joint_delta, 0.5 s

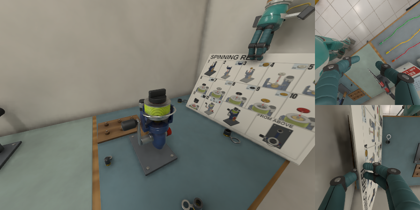R joints -48 84 67 94 98 -104 -86, 207 -628 259, 3 6 -100, 25 97 6, 0, tips 0 -15 147, 12 -2 138, -12 -2 138. L joints 92 105 -57 127 -60 100 80, 291 339 334, 1 0 -100, 85 53 1, 47, tips 0 27 145, 12 -26 147, -12 -48 147. Torso joints 485. Base. Head -46 26. Camera 172 -66 272, 63 -65 -43, -72 -70 0

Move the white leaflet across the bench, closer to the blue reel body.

R523532548560539445577501t500530484i500486493m500486493 L500501500500500500499500t500500499i500501500m500500500 B500500500
